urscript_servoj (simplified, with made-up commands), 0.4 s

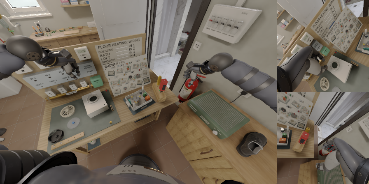R joints 76 54 -71 104 59 -72 43, 594 -237 317, -1 0 -100, 99 12 -1, 60, tips 15 10 125, 21 85 126, 4 85 125, -12 86 122, -28 88 109. L joints 99 88 -85 121 73 -74 43, 470 399 387, 0 0 -100, -99 -13 0, 6, tips 15 -32 124, 16 -62 126, 7 -44 74, -10 -40 66, -22 -39 59. Torso joints 810. Base. Head 8 50. Camera 127 11 717, 64 9 -77, 14 -99 0
right: servoj([1.3246, 0.9434, -1.2408, 1.8196, 1.0346, -1.2486, 0.7587])
right: rq_move(96)
right: set_thumb([0.015, 0.010, 0.125])
right: set_index([0.021, 0.085, 0.126])
right: set_middle([0.004, 0.085, 0.125])
right: set_ring([-0.012, 0.086, 0.122])
right: set_little([-0.028, 0.088, 0.109])
left: servoj([1.7251, 1.5298, -1.4816, 2.1144, 1.2708, -1.2946, 0.7477])
left: rq_move(239)
left: set_thumb([0.015, -0.032, 0.124])
left: set_index([0.016, -0.062, 0.126])
left: set_middle([0.007, -0.044, 0.074])
left: set_ring([-0.010, -0.040, 0.066])
left: set_little([-0.022, -0.039, 0.059])
set_torso([0.810])
set_base([0.000, 0.000, 0.0000])
set_head([0.1382, 0.8731])

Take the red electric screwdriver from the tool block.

right: servoj([1.2955, 0.6911, -1.2738, 1.5661, 0.9859, -1.1521, 0.6467])
right: rq_move(91)
right: set_thumb([0.015, 0.008, 0.124])
left: servoj([1.7239, 1.5306, -1.4825, 2.1137, 1.2712, -1.2928, 0.7469])
left: rq_move(238)
left: set_index([0.015, -0.061, 0.126])
left: set_ring([-0.010, -0.040, 0.065])
set_base([0.000, 0.000, 0.0001])
